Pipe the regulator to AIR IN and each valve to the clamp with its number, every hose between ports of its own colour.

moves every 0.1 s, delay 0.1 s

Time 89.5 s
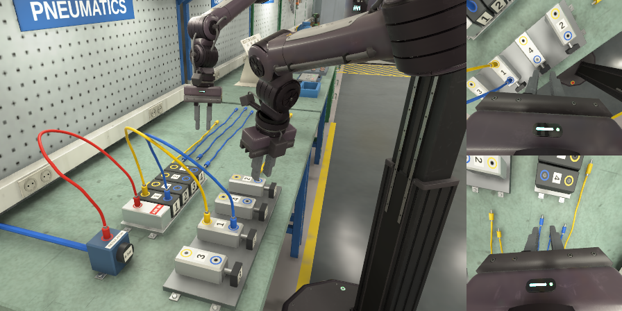C526 R476595498495598481400497508022e523495561 L513596423490597521588498548022e548506344

B521482439
B523480432
B524479428
B524478427
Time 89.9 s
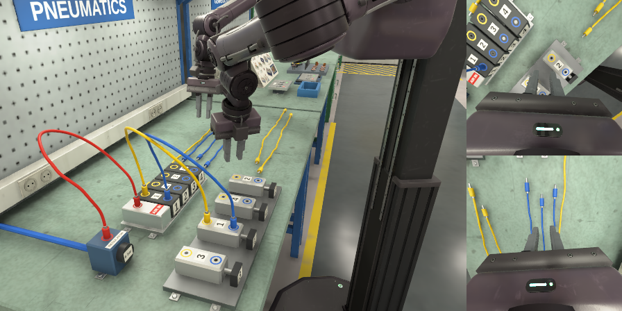C526 R475596530492598482404497528022e535495582 L497596450495597522596498529022e515506365

B523479429
B522480433
B520482439
B517485448
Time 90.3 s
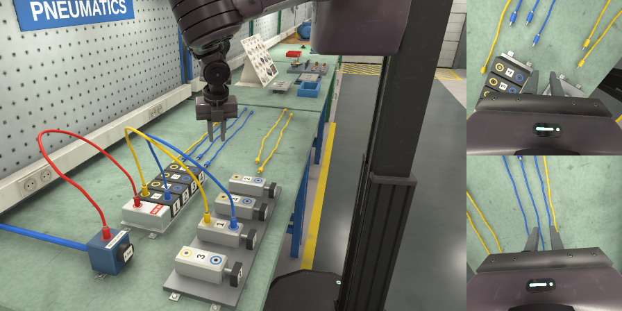C526 R482596563488598484412497548022e552495601 L487596480500597523600498509022e487506392

B513489460
B510493472
B505496485
hold
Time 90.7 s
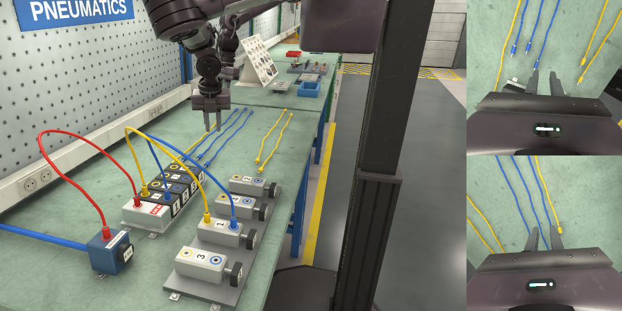C526 R488596577487598485417497556022e561495607 L485596493502597522600498499022e476506406

hold
hold
R501500500
hold
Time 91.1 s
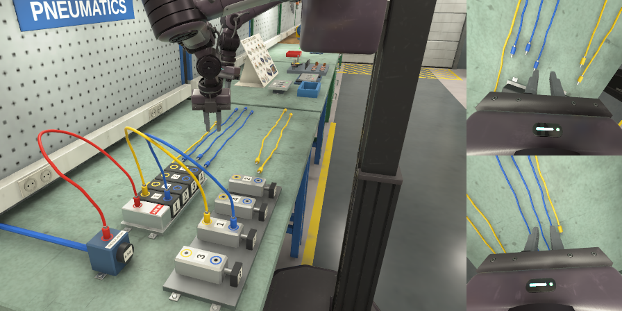C526 R488596576487598485417497555022e561495607 L485596492502597523600498499022e477506406

hold
hold
hold
hold
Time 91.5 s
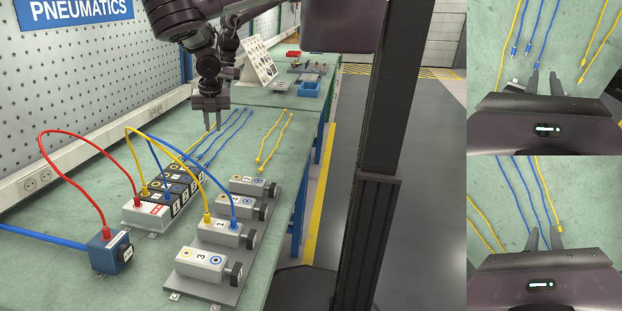C526 R488596576487598485417497555022e561495607 L485596493502597523600498499022e476506406

hold
R500500502502499499500 L494500494497501500500
R500501506504498497500 L485502487492502500500
R499504510509497495500 L472504478486505501500
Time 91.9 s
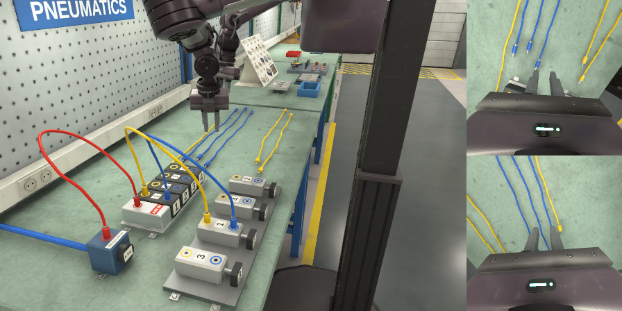C526 R488596577489599488416497554022e559495607 L482596490502599517600498498022e476505408

R498506515515496494500 L461507469480507502500
R496508518520494493500 L454510463477510502500e490477537
R495510519524493492500 L451512461476512504500e491472545
R494510516527493490500 L449510461476511506500e496484545
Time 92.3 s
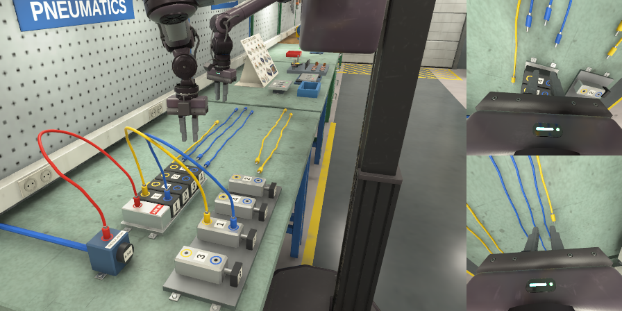C526 R486600586499599516411492545022e545495601 L462601475499599484599499484022e472497422

R493509513527492487500 L452509462477510507500
R492509509524493485500 L456509465478508507500
R492511505520494485500e449514447 L462511469479506507500
R494511503513496490500e462512455 L474512479485504505500
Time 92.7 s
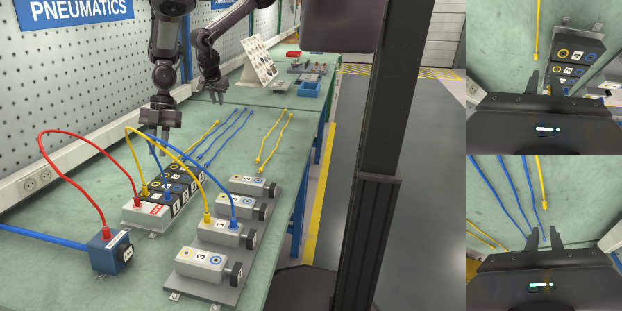C526 R482606590515585550406497533022e522500583 L442605460487587453596500472022e473499439

R497510501507498495500e480513471 L486511488492502503500
R502506500503499498500 L497507494
R503501500 L502502499499501501500
hold
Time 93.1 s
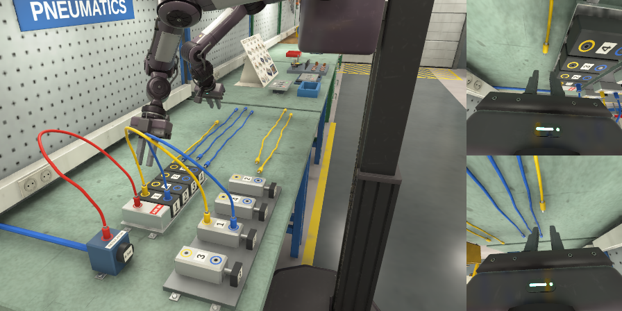C526 R481608591518581556405500531022e518503576 L438609457483583447595500470022e475503444

hold
hold
hold
R501500498 L501500498
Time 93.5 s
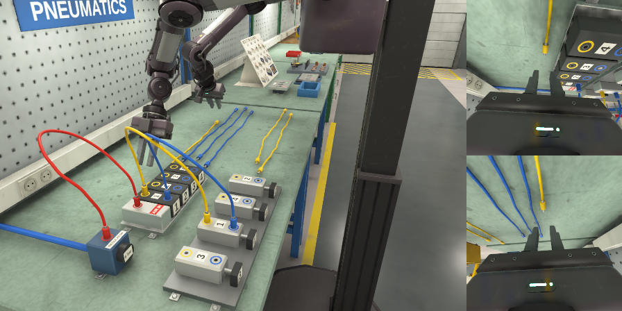C526 R481609591518581556405500531022e518503576 L438609457483583447595500470022e475503444

L502500497
hold
hold
hold
R501513500501500499500e496511485 L502513503e509512515
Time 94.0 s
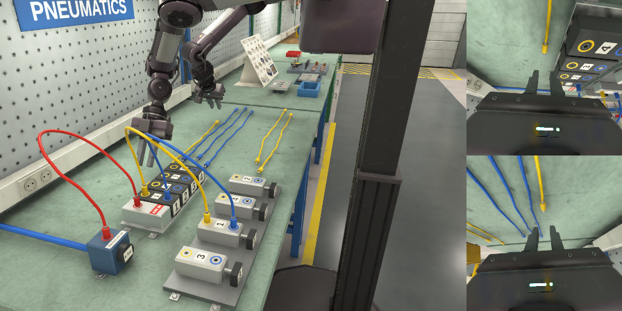C526 R481609591518581556405500531022e518503576 L438609457483583447595500470022e474503444

R502528500e495521478 L502528507500501500500
R502534500 L502535506
R501533500 L502533502
R501523500 L501522500
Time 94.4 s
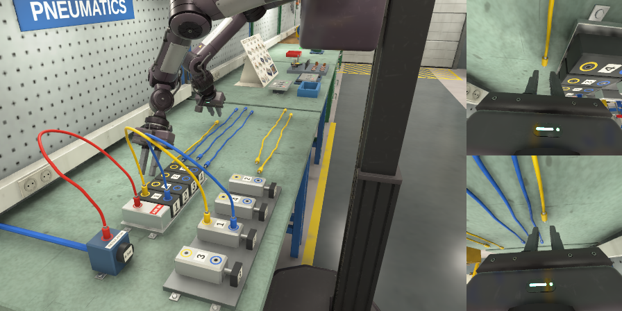C526 R481621591519580556405501531022e517513567 L438621459483583447595500469022e481514453

R502513499 L502513499e512518507
R502505499 L502505499e507512503
Le504506502
hold
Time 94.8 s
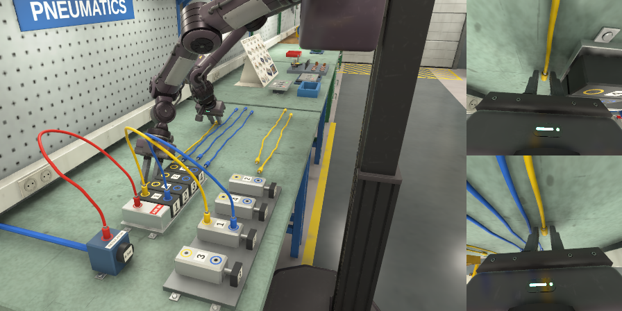C526 R481626591519580557405500531022e517516565 L438626459483583447595500469022e484519454

R502500499500500500478 L501500497500500500478
hold
hold
hold
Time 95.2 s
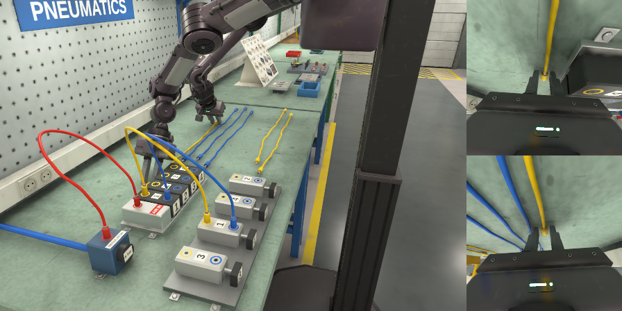C526 R481626591519580557405500531018e517516565 L438626459483583447595500469013e484519454

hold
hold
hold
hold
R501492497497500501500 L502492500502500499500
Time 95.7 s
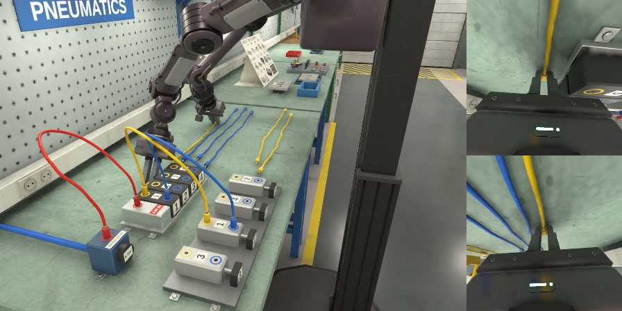C526 R481626591518580557405500531012e517516565 L438626459483583447595500469012e484519454

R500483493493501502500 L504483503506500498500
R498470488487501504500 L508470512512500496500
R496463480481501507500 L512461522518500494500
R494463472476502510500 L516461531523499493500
